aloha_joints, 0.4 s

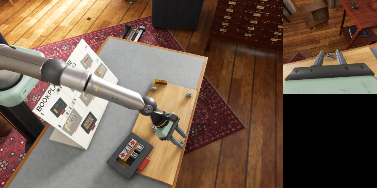R joints 7 79 24 40 -67 23 -128, 918 -18 63, 73 -13 -67, -17 -99 0, 40. Torso joints 594. Base. Camera 903 -435 927, -21 56 -80, 95 32 -3
[0.121, 1.385, 0.411, 0.703, -1.161, 0.394, -2.238, 0.36, 0.594, 0.000, 0.000, 0.000]

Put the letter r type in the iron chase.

[0.114, 1.430, 0.409, 0.659, -1.159, 0.385, -2.246, 0.36, 0.594, 0.000, 0.000, 0.000]
